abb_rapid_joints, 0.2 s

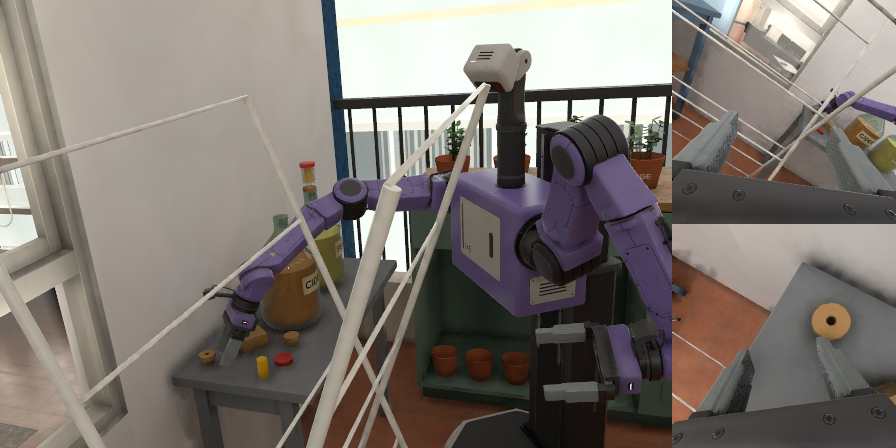R joints 97 13 55 53 86 49 23, 742 -130 47, 50 6 -87, 13 -99 0, 68. L joints 164 25 -89 130 120 -136 90, 247 470 255, 89 -44 -12, -37 -85 39, 94. Torso joints 528. Base. Camera 713 1194 780, -20 -93 -32, -97 23 -9
T_ROB_R: MoveAbsJ [96.7,13.2,54.8,52.8,85.9,49.1,22.8], vmax, fine, tool0;
T_ROB_R: g_MoveTo 67.9;
T_ROB_L: MoveAbsJ [163.7,25.3,-89.2,130.2,120.4,-136.5,90.1], vmax, fine, tool0;
T_ROB_L: g_MoveTo 94.0;
Set_torso [528.0];
Set_base [0.0,0.0,0.0];

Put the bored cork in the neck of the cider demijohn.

T_ROB_R: MoveAbsJ [98.4,12.1,51.8,52.1,81.7,49.2,34.5], vmax, fine, tool0;
Set_base [0.3,0.0,0.0];
